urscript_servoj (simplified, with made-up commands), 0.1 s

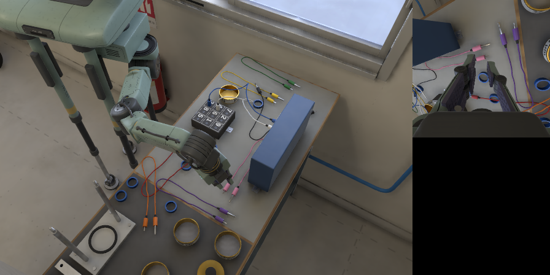R joints 76 104 -68 54 105 -108 20, 682 -425 1033, 21 20 -96, -53 -80 -28, 21. Torso joints 590. Base. Camera 808 -895 1963, -20 54 -82, 95 31 -3
servoj([1.3344, 1.8213, -1.1879, 0.9366, 1.8283, -1.8806, 0.3453])
rq_move(211)
set_torso([0.590])
set_base([0.000, 0.000, 0.0000])

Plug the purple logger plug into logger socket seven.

servoj([1.2719, 1.8393, -1.2423, 0.8105, 1.7240, -1.8895, 0.1074])
set_base([0.000, 0.000, -0.0002])
